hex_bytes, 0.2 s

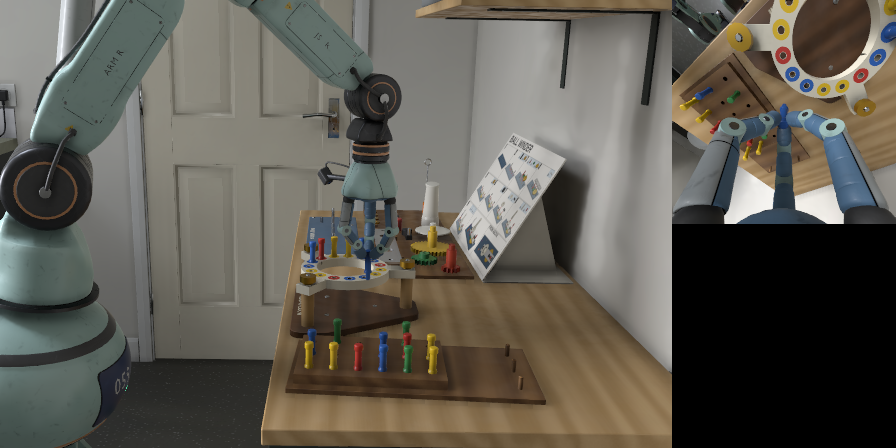R 60 334 1121, 1 100 0, 90 0 43, 7, tips 0 -12 146, 10 6 146, -9 6 146. Base. Camera 485, 0 25 97, 100 -2 0

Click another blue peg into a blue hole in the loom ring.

A1294C75680B80380FFFF800800800800800800800800800800800800
